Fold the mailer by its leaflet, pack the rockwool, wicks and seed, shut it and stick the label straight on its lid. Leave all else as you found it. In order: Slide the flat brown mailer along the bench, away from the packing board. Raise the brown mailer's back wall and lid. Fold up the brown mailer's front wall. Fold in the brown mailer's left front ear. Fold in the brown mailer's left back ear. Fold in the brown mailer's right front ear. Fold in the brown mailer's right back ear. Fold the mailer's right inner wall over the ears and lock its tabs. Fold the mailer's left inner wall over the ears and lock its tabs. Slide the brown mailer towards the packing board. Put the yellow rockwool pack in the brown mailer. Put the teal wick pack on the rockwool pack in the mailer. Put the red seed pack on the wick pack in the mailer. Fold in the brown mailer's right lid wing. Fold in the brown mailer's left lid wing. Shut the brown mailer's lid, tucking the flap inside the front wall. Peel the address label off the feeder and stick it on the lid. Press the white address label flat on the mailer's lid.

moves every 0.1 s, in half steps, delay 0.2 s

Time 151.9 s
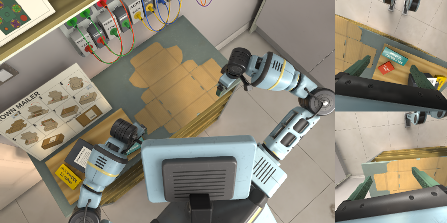C572 R552750357500600501431501427110e620709324 L451755296500600500432500427110e422712226

hold
R500494500 L500494500e497510503
R501478498e501488503 L501478498e496514509
R501462498e503476503 L500460500e497508512
R500452500e502462501 L502450501502500501500e502496512
R500452500e500458500 L500452500e504490510
R500458500e500460500 L500460500e505488509
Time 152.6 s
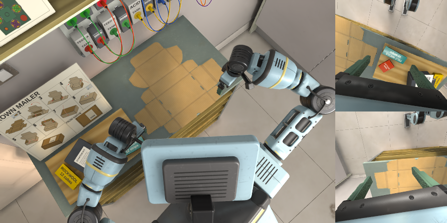C572 R552742357500600501431501427110e620704324 L452747296500600500432500427110e421713228

R499474502e502468501 L499476502e503492508
Re501484503 L499492502498500499500e504504506
hold
hold
hold
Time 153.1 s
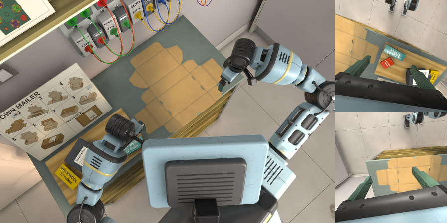C572 R552736357500600501431501427110e620697325 L451742296500600500432500427110e422713230

hold
hold
B500498499
B500494499
B500490498
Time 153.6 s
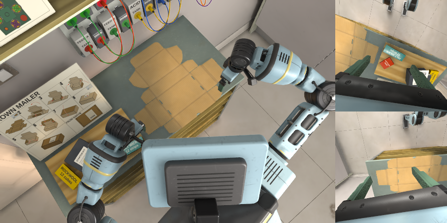C572 R552736357500600501431501427110e620697325 L452742296500600500432500427110e422713230

B500486497
B500483495
B500480494
B500476494
B499473494
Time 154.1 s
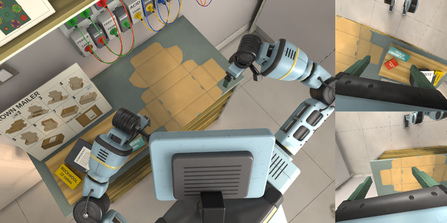C572 R560736362500600501430501428110e627697329 L458742303500600500431500428110e428713237

B499471493
B499468492
B500466491
B500465491
B500463490
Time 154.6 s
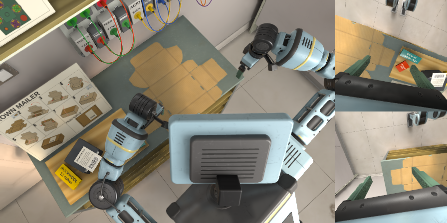C572 R575736373500600501428501430110e642697338 L472741317500600500429500430110e440713252

B499462490
B499461490
B499461490
B500461490
B500462491
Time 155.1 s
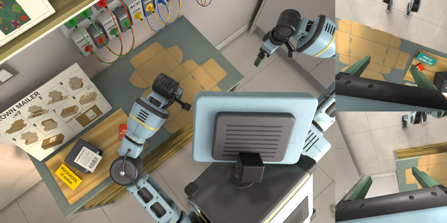C572 R594736385500600501426501433110e657697347 L489741332500600500426500432110e453713266

B499463491
B499464491
B500466491
B500468492
B500470492
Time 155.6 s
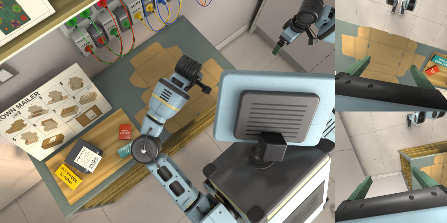C572 R617736399500600501423501436110e680697359 L510741349500600500424500435110e473713287

B499472493
B499475494
B500479495
B500482495
B500485496
